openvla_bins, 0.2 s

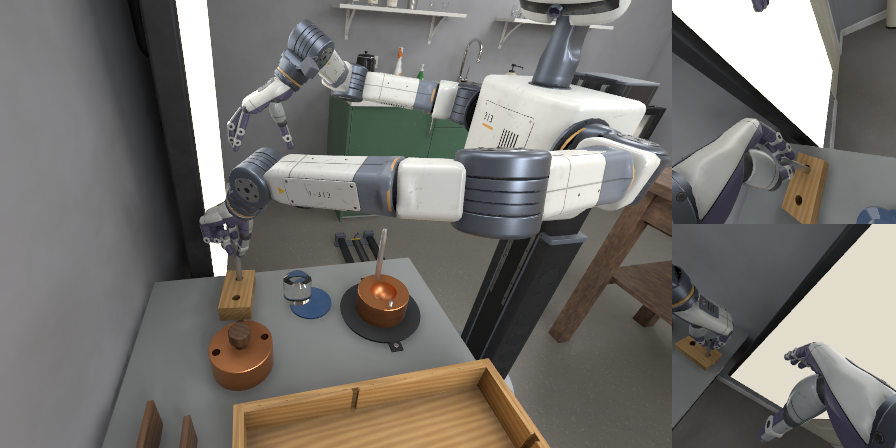R -160 -174 730, -7 84 54, -97 7 -22, 96, tips 15 -12 123, 21 106 124, 4 106 125, -13 107 122, -28 104 102. L -199 49 666, -6 84 54, 80 37 -48, 4, tips 15 -36 125, 24 -55 126, 6 -55 125, -10 -40 65, -21 -39 59. Camera 529, 7 -84 -54

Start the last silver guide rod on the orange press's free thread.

128 128 128 128 128 128 255 128 128 128 128 128 128 128 128 128 128 128 128 128 128 128 128 128 128 128 128 128 0 128 123 126 128 131 127 128 131 126 128 128 127 128 128 127
